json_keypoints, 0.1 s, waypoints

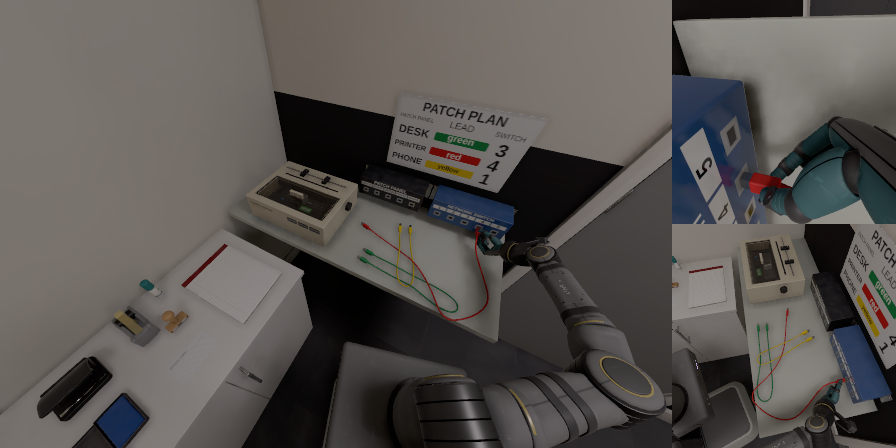R 622 -216 74, 89 46 -1, -5 7 -100, 1, tips 14 29 104, 14 48 105, 5 38 52. Base. Camera 16 175 694, 65 14 -74, 21 -98 0
{"arm": {"points": [515.4, -272.2, 75.1, 622.1, -217.2, 84.6, 621.1, -215.7, 63.3], "thumb": [13.7, 29.0, 104.1], "index": [13.9, 48.2, 105.2], "middle": [5.4, 37.9, 52.3]}, "base": [0.0, 0.0, 0.000]}

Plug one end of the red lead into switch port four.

{"arm": {"points": [518.1, -272.2, 75.3, 624.9, -217.4, 84.2, 624.0, -216.0, 64.2], "thumb": [18.2, 42.9, 99.2], "index": [16.3, 34.5, 99.5], "middle": [5.4, 38.0, 52.3]}, "base": [0.2, 0.0, 0.001]}
